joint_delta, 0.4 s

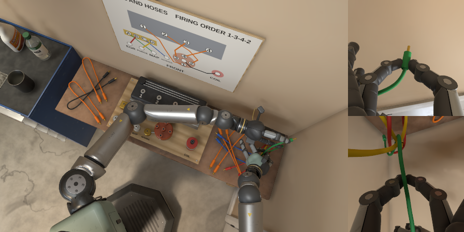R joints 108 17 -109 82 -45 -18 46, 775 -1 240, 73 23 -65, -31 95 0, 0, tips 0 -8 145, 23 101 130, 0 5 147, -23 102 130. L joints 77 33 -69 78 -7 8 -117, 806 3 401, 62 -78 9, -24 -8 97, 5, tips 0 11 143, 23 -78 145, 0 -11 146, -23 -78 145. Torso joints 700. Base. Camera 361 48 1309, 14 26 -96, 87 -50 0

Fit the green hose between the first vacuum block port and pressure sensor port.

R486497495491513494491500t500503498i500492507m500494497r500491507 L517499505500484495511495t500466478i500500500m500553441r500500500 B500500500
